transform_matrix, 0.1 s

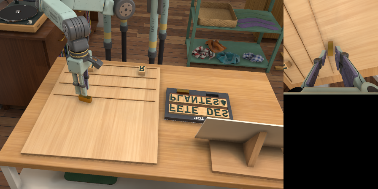R 741 57 75, 0 0 -100, 100 -1 0, 26. Base. Camera 1446 511 728, -73 -23 -64, -33 94 3
matrix: 0.014 1.000 -0.005 0.741 1.000 -0.014 -0.003 0.057 -0.003 -0.005 -1.000 0.075; gripper: 0.026
base: 0.000 0.000 0.000

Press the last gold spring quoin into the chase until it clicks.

matrix: 0.014 1.000 -0.004 0.741 1.000 -0.014 -0.003 0.058 -0.003 -0.004 -1.000 0.075
